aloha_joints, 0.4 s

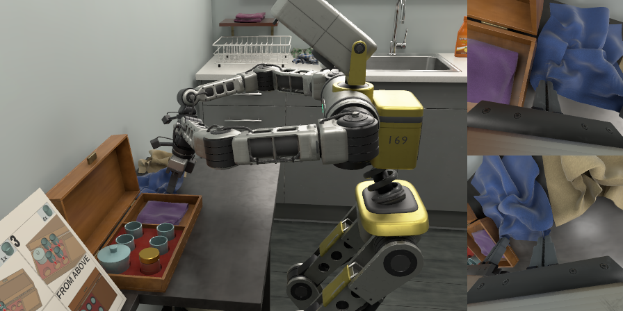R joints 87 40 -93 76 -76 72 -138, 543 -184 846, 4 32 -95, -16 -93 -32, 2. L joints 83 2 -95 67 67 -75 69, 553 -39 817, 34 0 -94, 0 -100 0, 2. Torso joints 335. Base. Camera 178 1212 1452, 13 -91 -38, -99 -13 -3
[1.454, 0.036, -1.661, 1.172, 1.167, -1.305, 1.210, 0.02, 1.514, 0.704, -1.631, 1.318, -1.332, 1.250, -2.411, 0.02, 0.335, 0.000, 0.000, 0.000]

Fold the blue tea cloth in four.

[1.553, 0.087, -1.596, 1.292, 1.229, -1.421, 1.233, 0.00, 1.601, 0.761, -1.630, 1.474, -1.418, 1.253, -2.299, 0.00, 0.335, 0.000, 0.000, 0.000]
